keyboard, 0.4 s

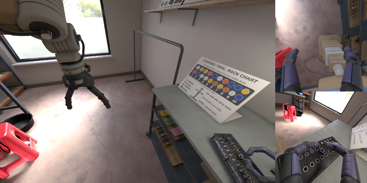R 410 428 165, -66 32 68, 62 -28 73, 13, tips 0 -15 130, 0 14 131. L -191 277 283, 0 100 0, 100 0 3, 126, tips 0 75 146, 0 -74 147. Base. Head -2 36. Camera 1335, 0 59 81, 100 0 0

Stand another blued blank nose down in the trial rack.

R> d15 r16 s4 i17 q19 l35
